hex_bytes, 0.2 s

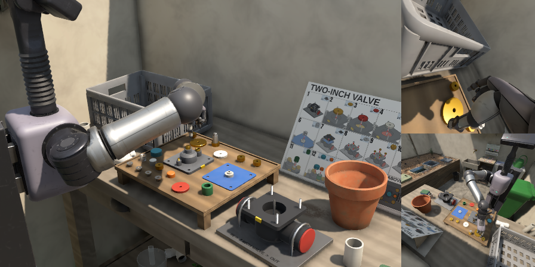R -44 659 1454, 0 100 1, 37 -1 93, 45, tips 12 0 105, 13 78 105, 5 36 63, -8 34 55. Base. Camera 768, -2 42 91, 100 4 0

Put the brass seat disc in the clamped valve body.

7AC7E27F180080080072A800800800800800800800800800800800800800800800
